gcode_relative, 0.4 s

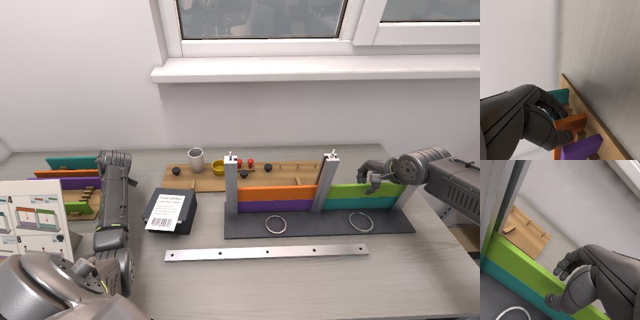R 687 -17 113, 2 3 -100, 85 53 3, 28, tips 13 19 104, 20 59 105, 5 60 105, -9 34 53, -18 32 49. L 355 738 47, -41 61 -68, -83 -56 0, 17, tips 12 -24 105, 20 -54 105, 6 -54 105, -9 -34 55, -18 -33 50. Base. Head 32 41. Camera 125 47 603, 63 40 -66, 53 -85 0

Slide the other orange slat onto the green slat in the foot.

T1 G91 G1 X0.0 Y0.0 Z0.0 A0.0 B0.0 C0.0 S29.0
T1 M100 (ring) 0.1 0.1 2.0
T2 G91 G1 X0.0 Y0.4 Z-0.2 A0.0 B0.0 C0.0 S1.7
T2 M100 (thumb) 0.0 -6.2 0.1
T2 M100 (index) 0.1 5.1 0.1
T2 M100 (middle) 0.0 6.3 0.1
